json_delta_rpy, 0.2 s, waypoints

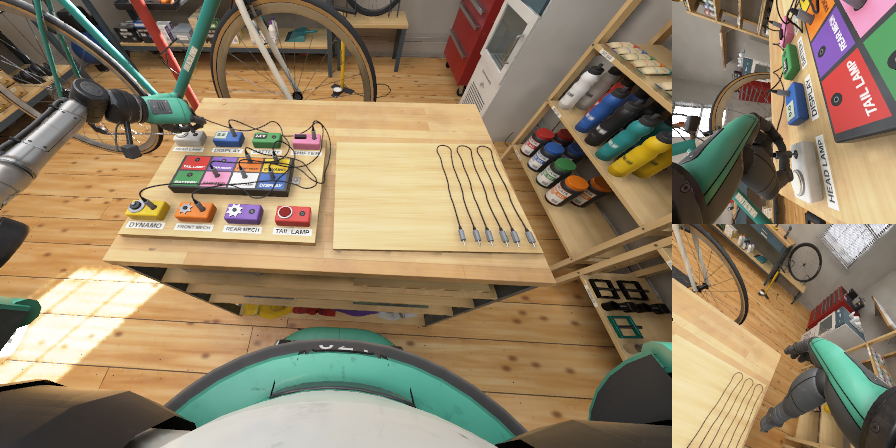R 572 -301 431, 0 0 -100, 100 0 0, 96, tips 15 -12 123, 21 106 124, 4 106 125, -13 107 122, -28 104 102. L 665 446 62, 55 19 -82, -42 91 -7, 0, tips 17 -36 107, 18 -57 109, 7 -45 63, -10 -43 56, -21 -42 51. Base. Head 3 53. Camera 120 3 473, 51 3 -86, 5 -100 -1

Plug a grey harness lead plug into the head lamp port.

{"right": {"position": {"x": 0.6, "y": 0.8, "z": -0.1}, "rotation": {"roll": -0.1, "pitch": 0.0, "yaw": 0.0}}, "left": {"position": {"x": -1.5, "y": 2.4, "z": -8.0}, "rotation": {"roll": 0.2, "pitch": 0.3, "yaw": 0.0}, "thumb": {"thumb_x": 5.0, "thumb_y": -25.7, "thumb_z": -19.0}, "index": {"index_x": 6.2, "index_y": 24.6, "index_z": -20.0}, "middle": {"middle_x": 0.0, "middle_y": 0.0, "middle_z": -0.4}, "ring": {"ring_x": -0.1, "ring_y": 0.2, "ring_z": 0.2}, "little": {"little_x": 0.3, "little_y": 0.0, "little_z": -0.1}}}
